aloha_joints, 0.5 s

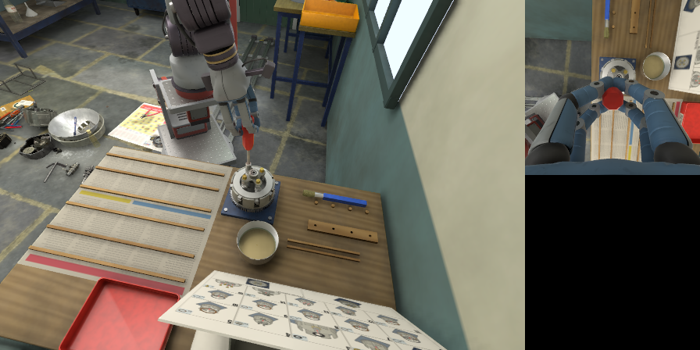R joints 7 14 106 19 53 14, 814 1 256, 16 25 -96, 85 -52 1, 0, tips 21 -5 143, 18 6 144, -18 9 146, -18 -9 145. Torso joints 391. Camera 1223 -175 626, -56 31 -77, 43 90 5
[0.123, 0.249, 1.852, 0.334, 0.932, 0.240, 0.00, 0.021, -0.005, 0.143, 0.018, 0.006, 0.144, -0.018, 0.009, 0.146, -0.018, -0.009, 0.145, 0.391]

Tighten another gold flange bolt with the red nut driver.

[0.077, 0.179, 1.951, 0.267, 0.743, 0.841, 0.00, 0.019, 0.018, 0.127, 0.018, -0.031, 0.115, -0.018, -0.034, 0.112, -0.018, 0.032, 0.113, 0.391]
